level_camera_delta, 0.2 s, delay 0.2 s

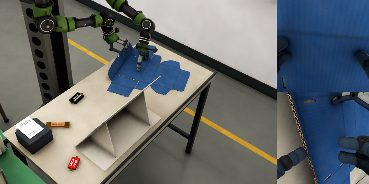R -27 1142 1534, 66 73 -16, 66 -67 -35, 41, tips 0 -30 129, 12 28 130, -12 28 130. L 87 1194 1494, 2 100 0, -34 1 -94, 101, tips 0 60 145, 12 -59 146, -12 -58 146. Base. Camera 2012, 4 69 72, 100 -5 0

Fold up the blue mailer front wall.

R527497470532520489495t500505499i500500500m500500500 L494517506501501502485t500497501i500504501m500503501
